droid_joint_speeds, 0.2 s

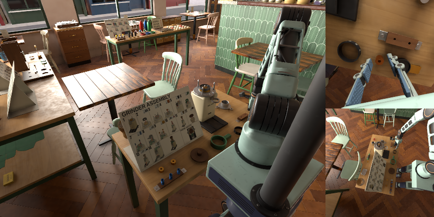R joints 63 52 4 103 -8 26 -83, 274 -419 28, -1 0 -100, 50 -87 0, 48. Torso joints 422. Base. Camera -136 486 734, 68 -46 -57, -58 -82 -3

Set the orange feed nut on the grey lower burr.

[0.00, 0.00, 0.00, -0.01, 0.00, 0.01, 0.00, 0.91, 0.000, 0.000, 0.000, 0.00]
